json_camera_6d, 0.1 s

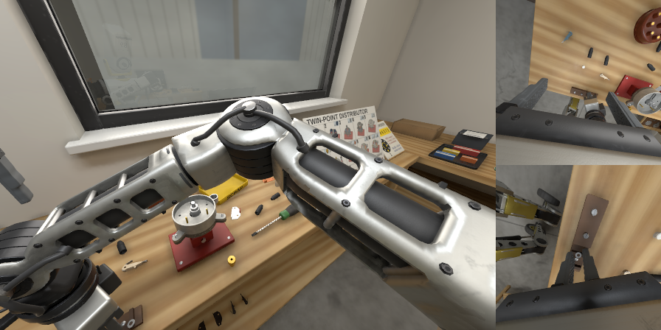R -242 280 288, 0 86 51, -89 -24 40, 17. L -396 64 225, 1 86 52, 80 -31 51, 110. Base. Head -18 31. Camera 414, 0 -86 -51
{"right": {"position": [-0.242, 0.280, 0.288], "rotation": [-0.465, 0.456, -0.759, -0.885, -0.236, 0.400], "gripper": 0.017}, "left": {"position": [-0.396, 0.064, 0.225], "rotation": [-0.603, -0.409, 0.685, 0.798, -0.315, 0.514], "gripper": 0.110}, "base": [0.000, 0.000, 0.000], "head": [-0.311, 0.540]}

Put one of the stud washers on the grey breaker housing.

{"right": {"position": [-0.242, 0.281, 0.289], "rotation": [-0.465, 0.456, -0.759, -0.885, -0.237, 0.401], "gripper": 0.000}, "left": {"position": [-0.396, 0.064, 0.226], "rotation": [-0.603, -0.408, 0.685, 0.798, -0.315, 0.514], "gripper": 0.110}, "base": [0.000, 0.000, 0.000], "head": [-0.311, 0.540]}
